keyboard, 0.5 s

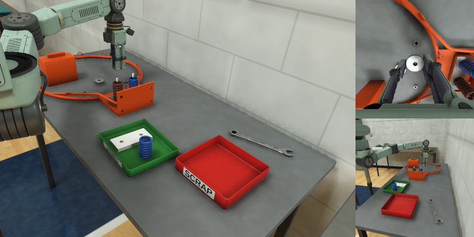R -230 439 1095, 0 100 -1, 67 -1 -75, 40. Base. Camera 536, 4 54 84, 100 -7 0

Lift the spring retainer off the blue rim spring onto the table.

> a28 f61 w41 x6
